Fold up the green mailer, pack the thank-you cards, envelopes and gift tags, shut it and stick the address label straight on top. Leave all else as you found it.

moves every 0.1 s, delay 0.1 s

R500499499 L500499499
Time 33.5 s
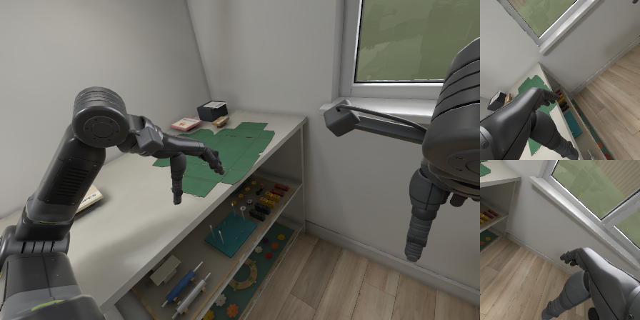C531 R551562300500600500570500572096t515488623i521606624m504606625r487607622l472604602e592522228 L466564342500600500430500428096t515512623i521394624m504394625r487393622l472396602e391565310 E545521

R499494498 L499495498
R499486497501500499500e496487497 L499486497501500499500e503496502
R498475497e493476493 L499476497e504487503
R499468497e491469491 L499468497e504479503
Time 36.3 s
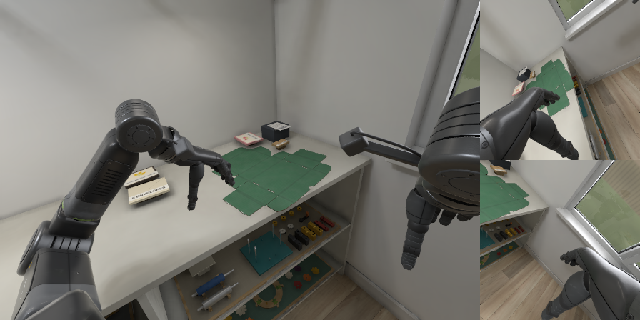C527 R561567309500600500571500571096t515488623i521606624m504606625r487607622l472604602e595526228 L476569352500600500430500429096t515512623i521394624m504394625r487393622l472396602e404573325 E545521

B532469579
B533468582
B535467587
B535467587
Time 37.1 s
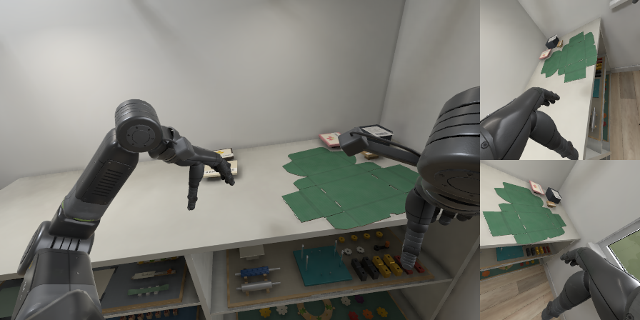C527 R561567309500600500571500571096t515488623i521606624m504606625r487607622l472604602e596526231 L476569352500600500430500429096t515512623i521394624m504394625r487393622l472396602e403573322 E545521

B537465590
B536466589
B535467586
B534468584
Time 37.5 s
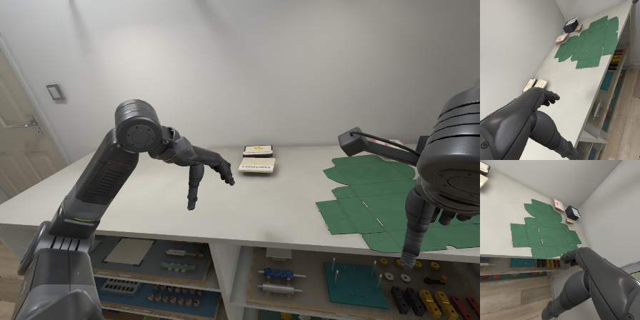C527 R561567309500600500571500571096t515488623i521606624m504606625r487607622l472604602e596526231 L476569352500600500430500429096t515512623i521394624m504394625r487393622l472396602e403573322 E545521

B533469581
B532470578
B530472574
B528473570
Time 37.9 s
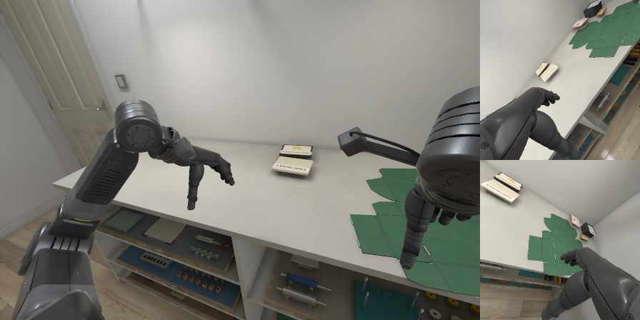C527 R561567309500600500570500571096t515488623i521606624m504606625r487607622l472604602e594526228 L476569352500600500430500429096t515512623i521394624m504394625r487393622l472396602e403573324 E545521

B526475566
B524476561
B522478557
B520480550
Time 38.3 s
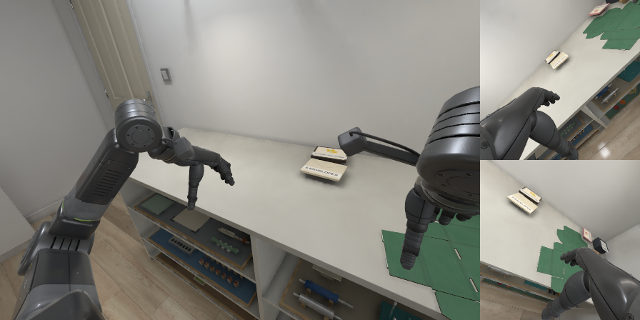C528 R561567309500600500571500571096t515488623i521606624m504606625r487607622l472604602e595526229 L476569352500600500430500429096t515512623i521394624m504394625r487393622l472396602e403573324 E545521

B518482545
B515485538
B512487532
B509490525
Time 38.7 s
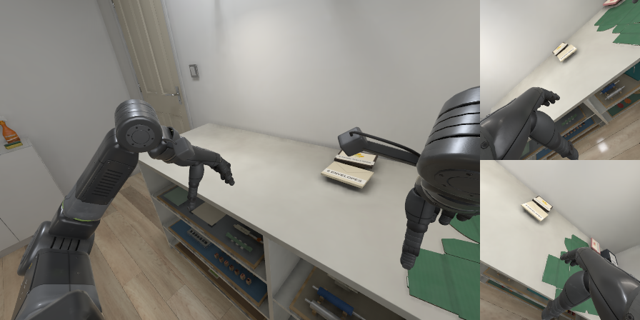C527 R561567309500600500571500571096t515488623i521606624m504606625r487607622l472604602e595525230 L476569352500600500430500429096t515512623i521394624m504394625r487393622l472396602e403573323 E545521

B507493518
L500498498 B504495512
hold
hold
